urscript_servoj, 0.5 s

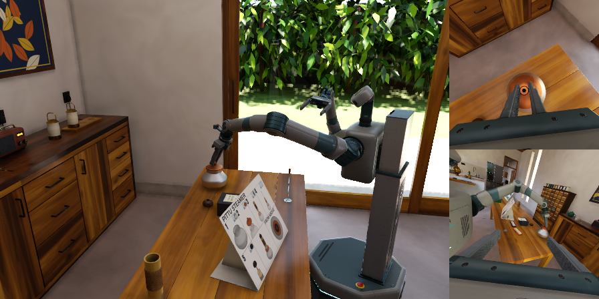R joints 56 41 1 125 -59 84 -11, 433 -167 376, 5 96 -26, 99 -2 12, 128. L joints -48 133 35 85 108 -50 -151, 752 461 151, 44 2 -90, 5 -100 0, 23. Torso joints 525. Base. Camera -395 1929 890, 55 -76 -34, -81 -59 -1
servoj([0.9844, 0.7151, 0.0152, 2.1768, -1.0254, 1.4579, -0.1941]) # right
rq_move(0) # right
servoj([-0.8376, 2.3268, 0.6098, 1.4777, 1.8783, -0.8655, -2.6387]) # left
rq_move(209) # left
set_torso([0.525])
set_base([0.000, 0.000, 0.0000])

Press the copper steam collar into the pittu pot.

servoj([0.9853, 0.7125, 0.0106, 2.1708, -1.0286, 1.4597, -0.1974]) # right
servoj([-0.8665, 2.3257, 0.6080, 1.4772, 1.8691, -0.8405, -2.6321]) # left
rq_move(253) # left
set_base([0.000, 0.000, 0.0004])
